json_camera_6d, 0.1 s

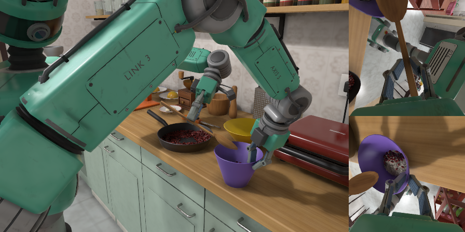R 217 127 732, -17 79 59, 50 59 -63, 7. L 51 7 814, -45 82 -36, -3 -41 -91, 16. Base. Camera 469, -2 -94 -34
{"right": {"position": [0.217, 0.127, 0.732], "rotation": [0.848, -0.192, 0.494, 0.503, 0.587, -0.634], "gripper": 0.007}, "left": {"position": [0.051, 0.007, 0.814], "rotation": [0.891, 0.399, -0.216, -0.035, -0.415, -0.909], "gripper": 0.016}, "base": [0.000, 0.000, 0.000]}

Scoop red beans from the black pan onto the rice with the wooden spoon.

{"right": {"position": [0.217, 0.128, 0.732], "rotation": [0.848, -0.190, 0.495, 0.502, 0.587, -0.635], "gripper": 0.030}, "left": {"position": [0.051, -0.018, 0.842], "rotation": [0.908, 0.365, -0.208, -0.091, -0.311, -0.946], "gripper": 0.000}, "base": [0.000, 0.000, 0.000]}
